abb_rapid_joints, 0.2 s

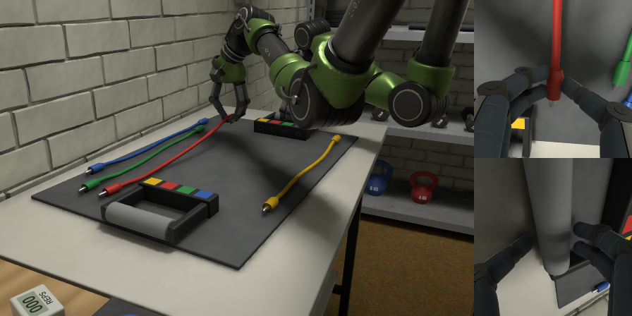R joints 21 1 117 -12 -104 -111, 461 -328 31, 18 40 -90, -1 91 41, 44, tips 0 -31 146, 12 30 147, -12 30 147. L joints -41 28 86 -24 -83 -143, 550 -136 68, -3 0 -100, 100 -1 -3, 9, tips 0 15 144, 12 -11 147, -12 -11 146. Torso joints 588. Base. Camera 34 751 349, 45 -81 -36, -87 -49 1
T_ROB_R: MoveAbsJ [21.2,0.7,117.1,-12.5,-103.6,-110.7], vmax, fine, tool0;
T_ROB_R: g_MoveTo 43.5;
T_ROB_R: Set_thumb [0.0,-31.0,145.6];
T_ROB_R: Set_index [11.5,29.7,146.5];
T_ROB_R: Set_middle [-11.5,29.6,146.6];
T_ROB_L: MoveAbsJ [-41.3,27.6,85.5,-24.1,-82.6,-142.7], vmax, fine, tool0;
T_ROB_L: g_MoveTo 9.4;
T_ROB_L: Set_thumb [0.0,15.3,144.1];
T_ROB_L: Set_index [11.5,-11.2,146.7];
T_ROB_L: Set_middle [-11.5,-11.3,146.3];
Set_torso [587.8];
Set_base [0.0,0.0,0.0];

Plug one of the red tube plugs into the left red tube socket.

T_ROB_R: MoveAbsJ [20.9,0.6,117.2,-12.6,-103.7,-110.2], vmax, fine, tool0;
T_ROB_R: Set_thumb [0.0,-31.1,145.4];
T_ROB_R: Set_index [11.5,29.9,146.4];
T_ROB_R: Set_middle [-11.5,29.9,146.5];
T_ROB_L: MoveAbsJ [-45.6,23.8,91.8,-24.6,-88.0,-141.3], vmax, fine, tool0;
T_ROB_L: g_MoveTo 0.1;
T_ROB_L: Set_thumb [0.0,-21.2,120.5];
T_ROB_L: Set_index [11.5,19.8,128.2];
T_ROB_L: Set_middle [-11.5,19.4,128.5];
Set_base [0.2,0.1,0.0];
